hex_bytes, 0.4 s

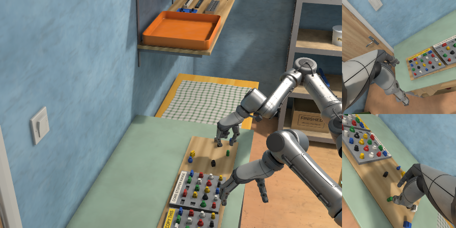R 245 1086 1618, -2 100 1, -99 -2 -16, 17, tips 15 27 134, 16 74 135, 7 46 80, -11 43 71. L 224 885 1035, 0 100 0, 100 0 -2, 104, tips 9 10 133, 25 -112 135, 6 -113 135, -11 -113 131. Base. Camera 1164, 0 50 86, 100 -1 0

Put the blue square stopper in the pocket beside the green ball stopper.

4015B88CE81F82680CD6F8008008008008008008008008008008008008068017FE800800800000800800800800800800800800800800800800800800800
